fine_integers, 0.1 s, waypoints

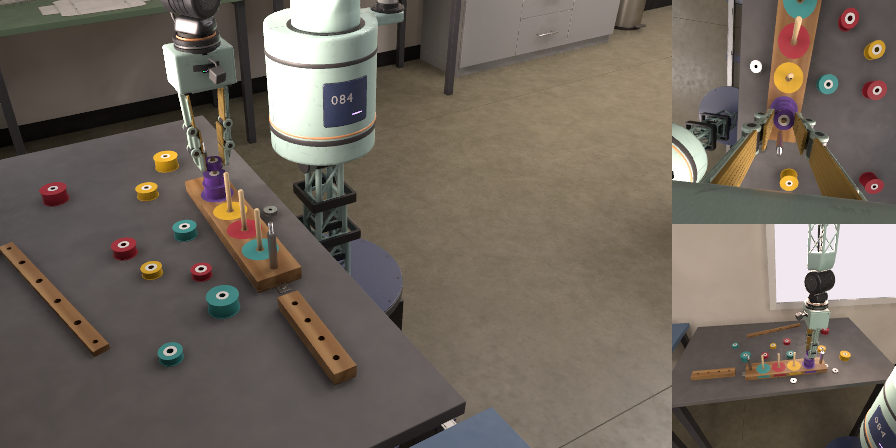R 267 -395 924, 0 0 -100, 2 -100 0, 38. Base. Camera 1492 -730 1574, -74 38 -56, 46 89 -1
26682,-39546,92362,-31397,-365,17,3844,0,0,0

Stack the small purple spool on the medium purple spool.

26710,-39557,91369,-31390,-230,13,2904,-16,-3,-9
